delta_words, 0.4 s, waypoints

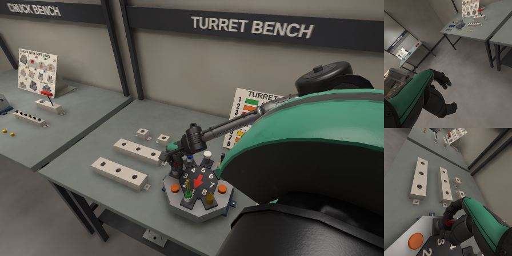R -62 562 482, -1 100 -2, -59 1 81, 33, tips 14 21 124, 24 68 125, 7 70 126, -10 42 56, -22 42 51. L -607 231 -119, 0 100 -1, 79 -1 -62, 43, tips 15 -17 125, 24 -76 125, 6 -76 125, -10 -41 66, -22 -39 59. Base. Head -51 38. Camera 679, 0 62 79, 100 0 0

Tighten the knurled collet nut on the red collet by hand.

R up 1 cw 18 close 15t506537487i497483494m499479492r500500500l501500500 L near 1t500500500m500500500r500500500l501500500
